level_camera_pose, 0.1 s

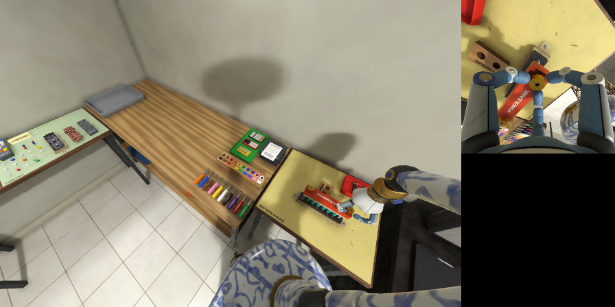R 468 614 210, 0 100 0, -53 0 -85, 30, tips 0 -23 132, 20 12 133, -20 12 133. Base. Camera 1505, 0 77 63, 100 0 0
R617653302500600500447500415030t500500500i500500500m500500500 B500500500

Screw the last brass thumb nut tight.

R617653302500600500445500416020t500505500i497498500m503498500
